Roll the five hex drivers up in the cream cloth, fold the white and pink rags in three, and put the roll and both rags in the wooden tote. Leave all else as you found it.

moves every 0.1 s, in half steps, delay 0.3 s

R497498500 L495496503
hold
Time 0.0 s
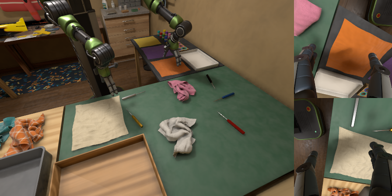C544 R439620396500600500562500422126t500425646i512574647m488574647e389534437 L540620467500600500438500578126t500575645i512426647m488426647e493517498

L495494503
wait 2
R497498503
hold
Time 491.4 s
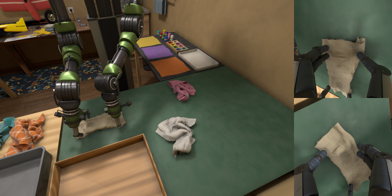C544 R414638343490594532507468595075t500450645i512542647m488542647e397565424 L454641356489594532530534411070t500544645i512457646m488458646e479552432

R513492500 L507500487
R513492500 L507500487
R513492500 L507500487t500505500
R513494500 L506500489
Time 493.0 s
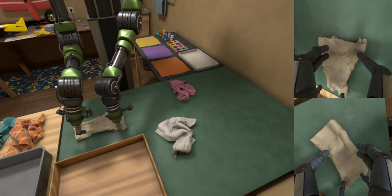C544 R419634343490594532507468595069t500456646i512542647m488542647e398565422 L456641350489594532530534411070t500545645i512457646m488458646e478546423

R468490493490514486500t500501500i500499500m500499500 L501462504t500488500i500512500m500512500
R463490491489518483500t500508499i500494499m500494499 L502460507496500499500t500492500i500507500m500506500
R463490491490518482500t500503500i500498500m500497500 L504466512494500498500t500493499i500505499m500505499
R462488489490518482500t500507499i500494499m500494499 L507478517489500494500t500498500i500503500m500503500
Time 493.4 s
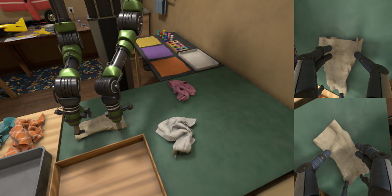C544 R417633342493595531509469595061t500460646i512538647m488538647e397565424 L457639350489594532530534411051t500535645i512467647m488467647e478547425

R462490489490518482500t500499500i500501500m500501500 L510484520485500495500t500496499i500504499m500504499
R462492489490518480500i500501500m500501500 L512490521483500494500t500486496i500511497m500511497
R462496489493518478500 L513492524481500493500t500498500i500501500m500501500
R462502489495518477500 L513492524481500493500t500490498i500508499m500508499
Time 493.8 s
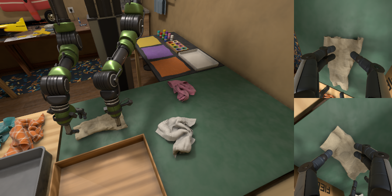C544 R411632340506596526515474595052t500465645i512535646m488534647e394566427 L457634351490595530530531410036t500527645i512474646m488474646e480551431

R462506489500518477500 L513492524481500493500t500505503i500497502m500496502
R462508489500518475500 L513492524481500493500
R462510489503518473500 L513494524481500493500t500506502
R460510488503518473500 L513494524481500493500
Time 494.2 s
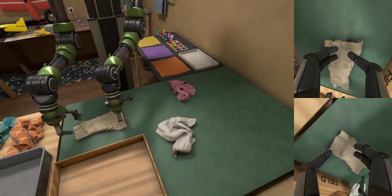C544 R405631337520596520522476594054t500464645i512535646m488535647e391567429 L459633354493598520531521407023t500520644i512480645m488480645e482558441

R462510489503516473500 L513494524481500493500
R467508491502514477500 L512494521483500494500i500499500
R475506493500512483500 L509494518487500495500
R484502497
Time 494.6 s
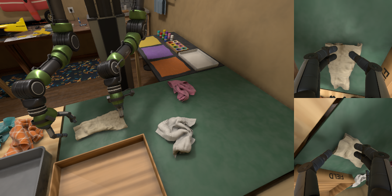C544 R399633335536591519528470591054t500464645i512535646m488535647e389566427 L461632357497600509532510406029t500523646i512478646m488477647e484562450

R492500499499504496500
L503500503
hold
hold
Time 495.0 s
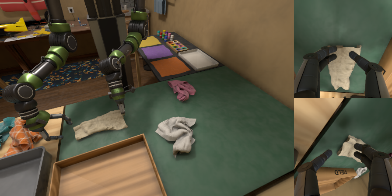C544 R394635333547587516531467589054t500464645i512535646m488535647e386566425 L462631360500600501532501405030t500524646i512477647m488477647e485564457

hold
R508496503501496504500t500492500i500508500m500508500 L497498501502500501500t500509500i500492500m500492500
R513496505501492509500 L492500499504500501500t500517500i500483500m500483500
R523494506503488516500 L486500493508500503500t500519500i500481500m500481500
R529492508504484520500 L480502491511500504500
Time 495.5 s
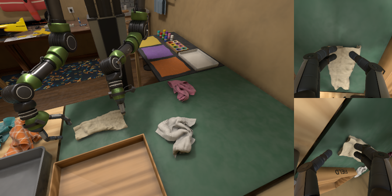C544 R394635333548586516531466589054t500464645i512535646m488535647e386565424 L463631360500600501532501405030t500524646i512477647m488477647e485564457

R533492507504482525500 L477500488513500505500m500493500
R533492507504480525500 L476502490515500505500
R535492508503480527500 L477502488514500507500
R535492510504480525500 L476502490514500507500
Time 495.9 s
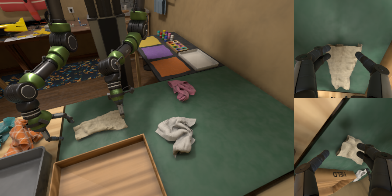C544 R397634334540589520528467590069t500456645i512543646m488542647e387565424 L461631359499600504532504405065t500542646i512460647m488459647e484563454

R535492510503480527500 L476502490515500505500
R535492510506480525500 L477500488515500505500
R535492510503480527500 L477500488515500505500
R535492510504482525500 L477500488515500505500
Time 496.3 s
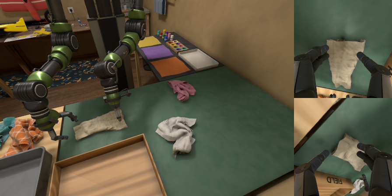C544 R402633335524594526522469592069t500456645i512543646m488543647e390565423 L456632357496599513532514406070t500544646i512457647m488457647e482560447

R535492510504482525500 L476502490513500505500
R535494508504482525500 L476502490513500505500
R531500509505482523500 L480506491511500504500
R525506507504486518500 L484510492509500503500
